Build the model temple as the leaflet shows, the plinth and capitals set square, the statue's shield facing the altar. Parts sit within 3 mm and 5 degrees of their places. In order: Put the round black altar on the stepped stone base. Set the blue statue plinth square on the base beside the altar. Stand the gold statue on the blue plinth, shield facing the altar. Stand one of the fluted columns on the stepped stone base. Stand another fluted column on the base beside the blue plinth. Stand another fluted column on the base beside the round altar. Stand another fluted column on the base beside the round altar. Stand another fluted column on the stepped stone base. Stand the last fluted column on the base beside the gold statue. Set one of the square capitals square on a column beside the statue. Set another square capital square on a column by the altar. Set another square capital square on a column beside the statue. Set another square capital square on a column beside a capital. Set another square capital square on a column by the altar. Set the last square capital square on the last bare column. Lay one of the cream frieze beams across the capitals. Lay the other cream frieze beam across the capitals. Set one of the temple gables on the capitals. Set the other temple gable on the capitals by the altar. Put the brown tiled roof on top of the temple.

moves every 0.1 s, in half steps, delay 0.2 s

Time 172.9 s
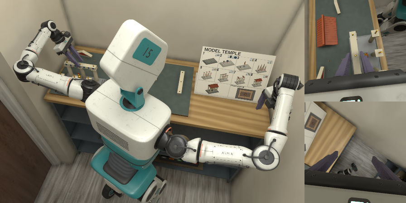C552 R640730404509600502525500403128e605694341 L400750519543590492481500402036e360697450

L599488499500472500500
L612496498498470499500
L616500499499468497500
L618500500501466498508
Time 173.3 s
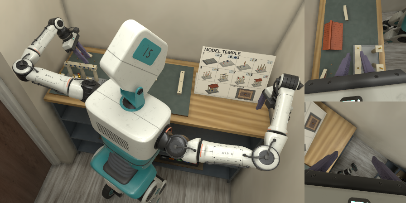C552 R640730404509600502525500403128e605694341 L416744519543590499497500400036e360696450

L616500499501466498500
L616500499499468497500
L616500499499468497500
L616500499501468498500
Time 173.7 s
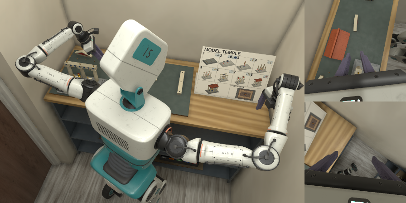C552 R640730404509600502525500403128e605694341 L441744518542590509521500402044e363696457

L614500499501468498500
L611500500499466497500e600600627
L613500501499466497500e630580616
L616498499500468500500e642554600
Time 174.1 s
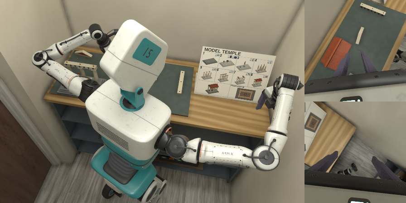C552 R640730404509600502525500403128e605694341 L466744518538590519544501410044e374709480

L616500496500468500500e647530579
L616502496501466498500e637494558
L614512495501466498500e622474541
L613524496501468498500e612470527
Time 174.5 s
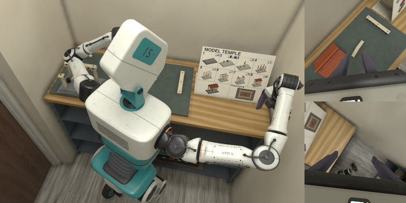C552 R640730404509600502525500403128e605694341 L491744518533590528565500424044e404722502

L613544496499468497500e618486514
L613562496499468497500e621510502
L614580495498468499500e622526490
L613588494499468497500
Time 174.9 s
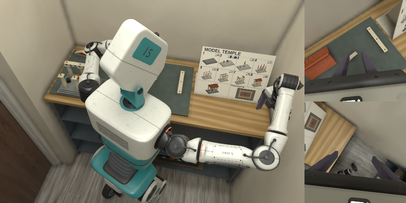C552 R640730404509600502525500403128e605694341 L515749517525590536582501443044e431717509

L612590495501468498500
L606584496501470498500
L590570495499476497500
L568552495499482497500
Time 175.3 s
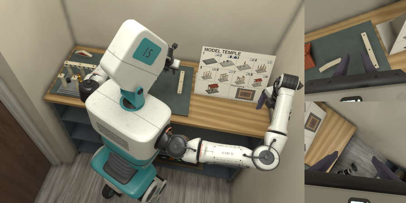C552 R640730404509600502525500403128e605694341 L540766516514590541594501465044e459723504

L542532499499488497500
L520518499
hold
hold
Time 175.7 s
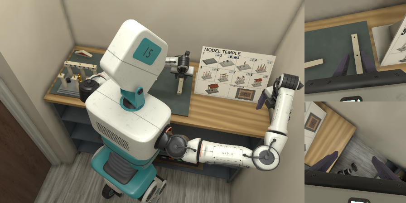C552 R640730404509600502525500403128e605694341 L555777515508590543598501480044e476726495

hold
hold
L500508500
L501516498
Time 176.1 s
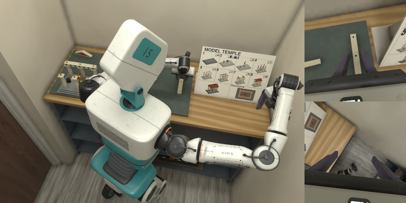C552 R640730404509600502525500403128e605694341 L556778515509590543598500480044e476726495

L500530500
L500538500
L500534500
L500520500500500500470e500502500
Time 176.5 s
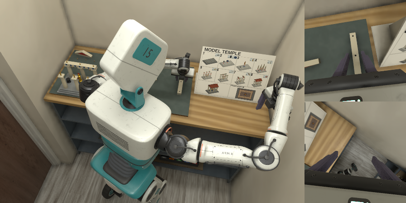C552 R640730404509600502525500403128e605694341 L556782515509590543598500480044e476728494

L500508500
hold
hold
hold
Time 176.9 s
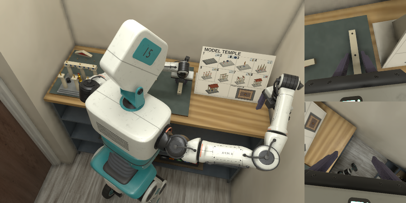C552 R640730404509600502525500403128e605695341 L556787515509590543598500480044e476730494

hold
hold
L500496500
L500488500
L500466500
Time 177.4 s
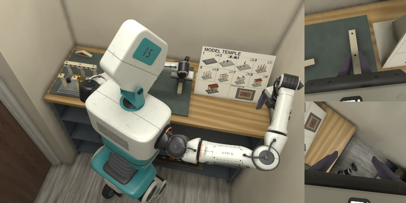C552 R640730404509600502525500403128e605694341 L556787515509590543598500480026e476730494

L496444499
L478424497500506500500
L457412495500512500500
L432406493500518500500e433460542
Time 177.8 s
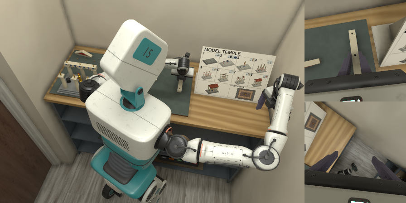C552 R640730404509600502525500403128e605694341 L555778515509590543598500479026e476727495

L409404492500524500500e411448546
L393404491499530502500e388428545
Re500502500 L388406488499532502500e378426534
L386420487498530503500e376442520
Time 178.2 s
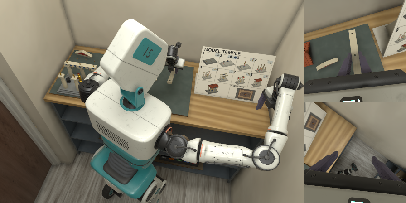C552 R640730404509600502525500403128e605694341 L539757513517589541593499464026e461719504

L386434487498530503500e370452507
L386458487499532502500e366476495
L385480485499532502500e362498483
L384494487499532502500
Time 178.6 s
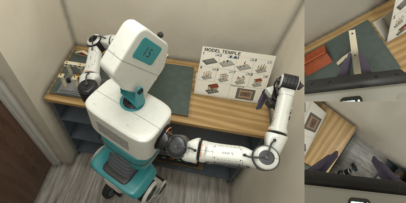C552 R640730404509600502525500403128e605694341 L515741510526590536582499443026e433705509

L386498487499532502500
L386500487499530502500
L386500487499530502500
L386502487499532502500
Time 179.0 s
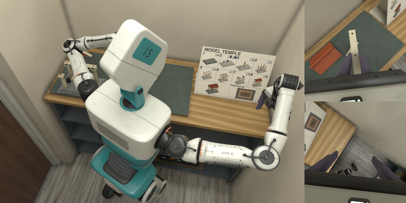C552 R640730404509600502525500403128e605694341 L490739507534590529566500425026e402707502

L386500484499532502500
L386500484499532502500
L386500487499532502500
L386500487500530500500
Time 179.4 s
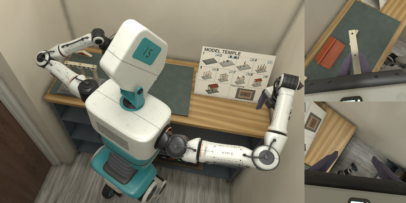C552 R640730404509600502525500403128e605694341 L465739504539590520546500411026e374708480

L386500487502530501500e458514390
L385500485501532503500
L385500485501532503500
L384500487501532503500
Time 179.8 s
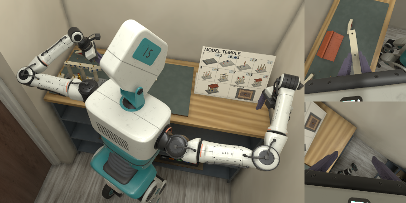C552 R640730404509600502525500403128e605695341 L440739501543589511524500403026e359709452

L384500487501532503500
L386502487499532502500e496492463
L389506486499530502500e500464461
L402516488501526503500e501450462
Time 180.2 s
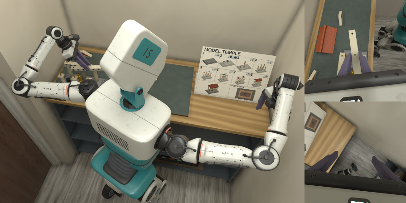C552 R640730404509600502525500403128e605695341 L415739498545589500500500400026e357712438

L422526491501522503500e502460475
L452524497501514503500e502476487
L477518499501506503500
L491510499
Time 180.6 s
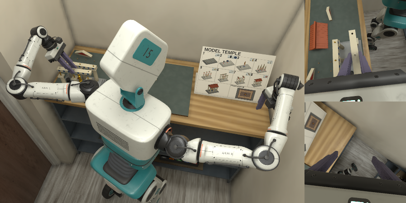C552 R640730404509600502525500403128e605695341 L396743496544589492482500402026e357705430

hold
hold
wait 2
L502502501500502500500
L502506501
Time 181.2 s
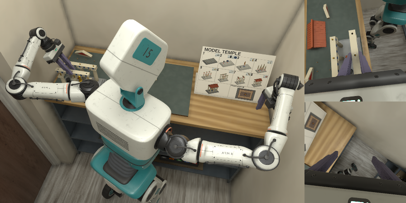C552 R640730404509600502525500403128e605695341 L394745496543590492481500402026e357704429

L502506501
L501506498
L501508498
L500510500
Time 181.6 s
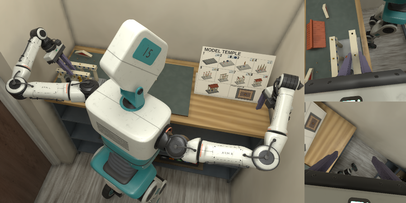C552 R640730404509600502525500403128e605695341 L394746496543590491480500402026e357704429

L500510500
L500508500
L500508500
L500508500
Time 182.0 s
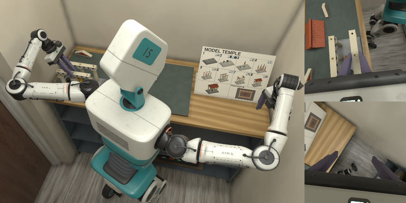C552 R640730404509600502525500403128e605695341 L394748496543590491480500402026e357704429

L500510500
L500510500
L500508500
L500508500
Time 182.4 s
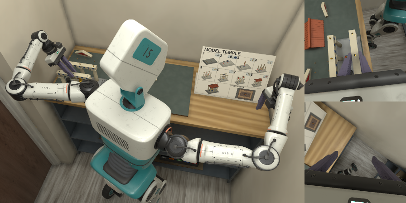C552 R640730404509600502525500403128e605695341 L394750496543590491480500402026e357705428

L500510500
L500510500
L500510500
L500506500
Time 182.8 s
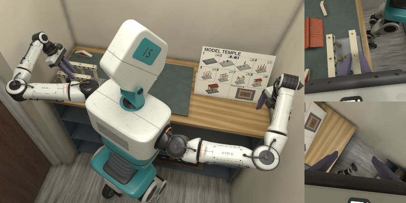C552 R640730404509600502525500403128e605695341 L394752496543590491480500402026e357705428

hold
hold
L500500500
hold
hold
hold
L500500500500500500510
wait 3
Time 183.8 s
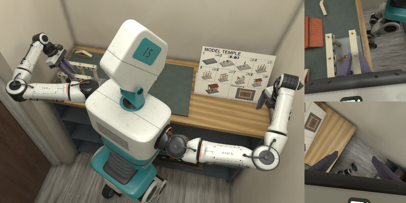C552 R640730404509600502525500403128e605695341 L394754496543590491480500402026e357705428

hold
hold
L500498500
L500494500
L504482501
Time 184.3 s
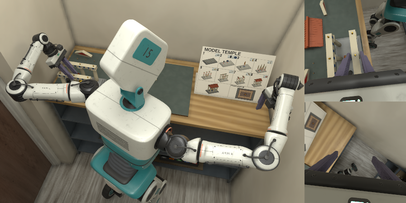C552 R640730404509600502525500403128e605695341 L394754496543590491480500402036e357705428

L511462502502500501500
L524454507501498503500
L552462513499498504500
L578478521499498504500
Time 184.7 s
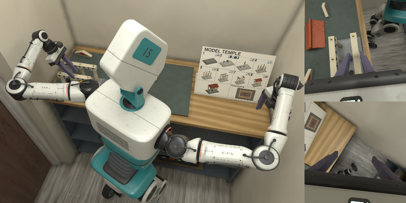C552 R640730404509600502525500403128e605695341 L396748496543590492480501402036e357705429

L598490527501496506500
L608498529501494506504
L613500530501494506500
L614502531501496506500
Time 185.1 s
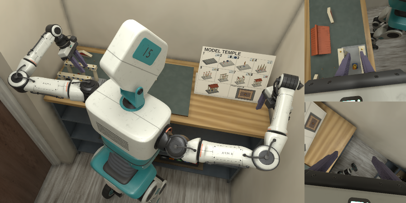C552 R640730404509600502525500403128e605695341 L414743501538592493483500402036e357702438

L614502531501496506500
L613502530501494506500
L613504530503494507500
L613514530503494507500
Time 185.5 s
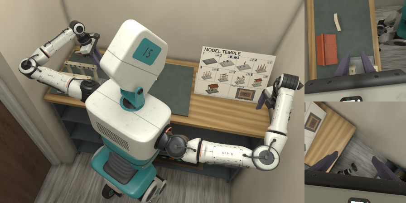C552 R640730404509600502525500403128e605695341 L439744507534594495486500401040e362702459

L614532531501494506500
L614550531501496506500e592546596
L613568530501496506500e595542578
L613580530501494506500e596542564
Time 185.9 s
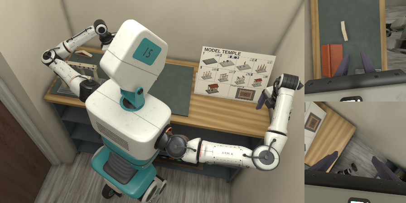C552 R640730404509600502525500403128e605695341 L464749514528596497490500400040e378712485

L611588528501494506500e597540553
L605582527503496507500e599540542
L590568524504496505500e586534529
L567550518502498504500
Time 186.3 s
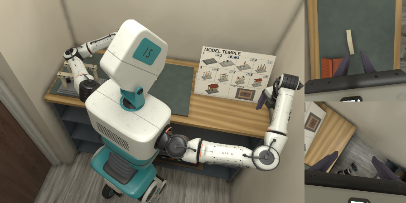C552 R640730404509600502525500403128e605695341 L488766520523597498494499400040e400721500

L537528513502498501500
L516512508
L503506502
hold
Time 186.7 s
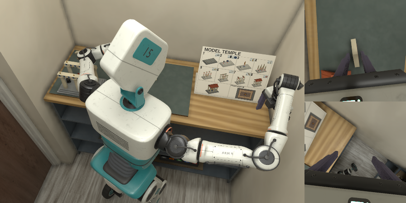C552 R640730404509600502525500403128e605694341 L501775523520598499496499400040e416726505

hold
hold
L499508502
L499518502
L500536500
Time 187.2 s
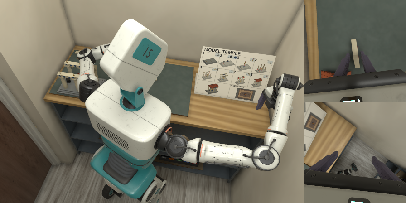C552 R640730404509600502525500403128e605694341 L501776523521598499496500400040e416727505

L500548500
L500542500
L500526500500500500470
L500510500
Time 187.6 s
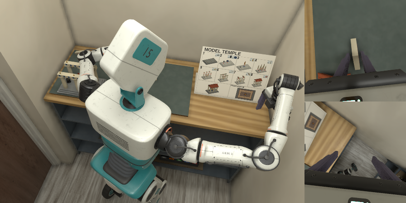C552 R640730404509600502525500403128e605695341 L501783523521598499496500400040e415729504

hold
hold
hold
hold
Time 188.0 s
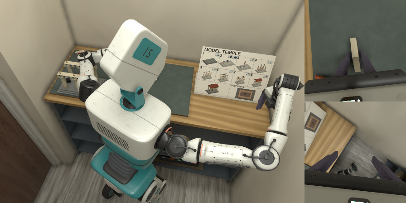C552 R640730404509600502525500403128e605694341 L501786523521598499496500400030e415731504

hold
L500496500
L500490500
L494470498500498500500
L486450496500494500500
L465428491500482500500
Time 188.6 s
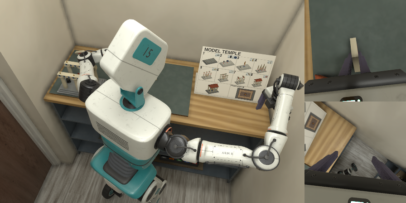C552 R640730404509600502525500403128e605695341 L501785523521598499496500400022e415730504

L441414487500470500500
L417408480500460500500
L401408475497452501500
L394410475497448501500
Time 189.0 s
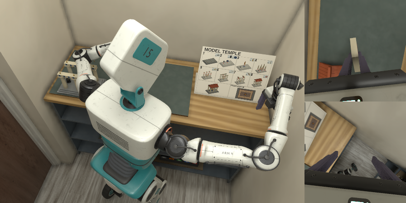C552 R640730404509600502525500403128e605694341 L493771522521598502509501400022e409725503

L391416475499446502500
L390430474499446502500
L389448472497446501500
L389470472497446501500
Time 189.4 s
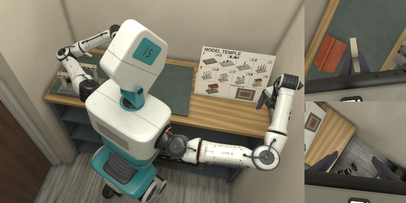C552 R640730404509600502525500403128e605694341 L471752517519598510546501411022e391716495

L388486473499446502500
L388494473499446502500e421472394
L391498473498446499500
L397500474498448499500
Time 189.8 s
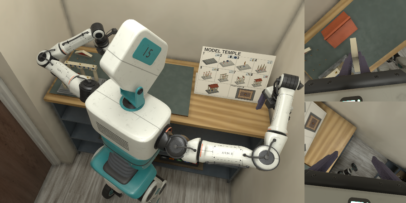C552 R640730404509600502525500403128e605695341 L447744511513598517577500436022e372708478

L407500477499454502500
L430500482499466502500
L455500489499478502500
L477500494
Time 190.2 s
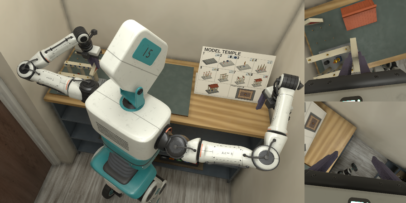C552 R640730404509600502525500403128e605695341 L424744505507598520595499470022e360703453

L491502499
hold
L500500500500498500500
hold
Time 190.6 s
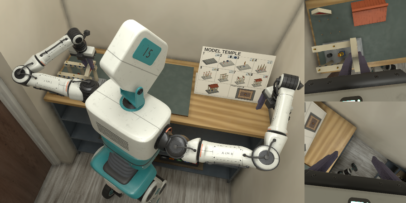C552 R640730404509600502525500403128e605695341 L418744504504598520598500479022e359702447

hold
hold
L500502500
L498504499
L497506501
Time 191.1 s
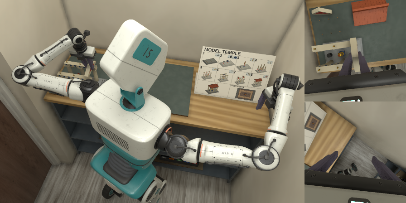C552 R640730404509600502525500403128e605695341 L418744504504598520598500480022e359702447

L497506501
L500508500
L501508498
L501508498
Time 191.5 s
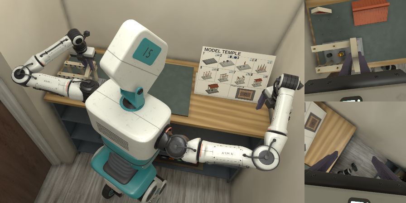C552 R640730404509600502525500403128e605695341 L417746504504598520598500480022e358702446

L500508500
L500508500
L500506500
L500506500
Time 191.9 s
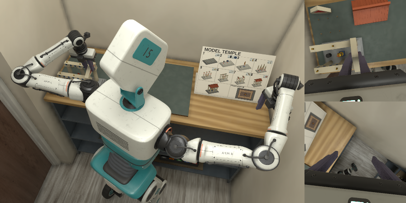C552 R640730404509600502525500403128e605695341 L418748504504598520598500480022e358702445

L500506500
L500504500
L500504500500500500500
hold
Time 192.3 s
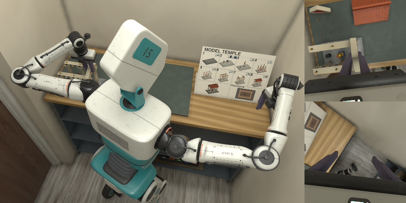C552 R640730404509600502525500403128e605695341 L418749504504598520598500480022e358702444

hold
L500500500
hold
hold
hold
L500500500500500500510
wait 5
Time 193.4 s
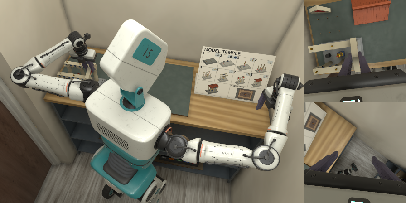C552 R640730404509600502525500403128e605695341 L418749504504598520598500480032e358702444

hold
L500496500
L500482500
L500460500
L498446503500498500500
L495442511500494500500e508476520
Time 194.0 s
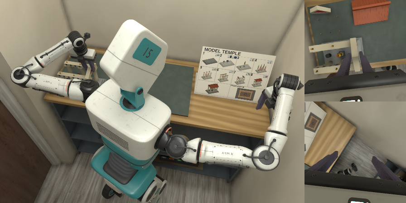C552 R640730404509600502525500403128e605695341 L418747504504598521598500480032e358702445

L488450528500486500500e510458514
L481468554503472499500e513464523
L471488579504460501508e514474533
L462502597504450501500e518482546
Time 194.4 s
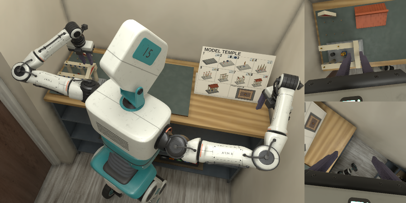C552 R640730404509600502525500403128e605695341 L416735506503598521599500486032e360697448

L457516608504446501500e518500555
L455534610506444502500e523516566
L455554610508442503500
L455570610508442503500
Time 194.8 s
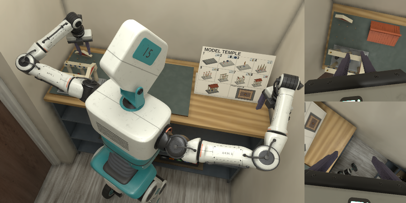C552 R640730404509600502525500403128e605695341 L409735526495597522598500521040e364694459

L454582609507444504500
L453588610507444504500
L455586610508444506500
L457584604507444507500
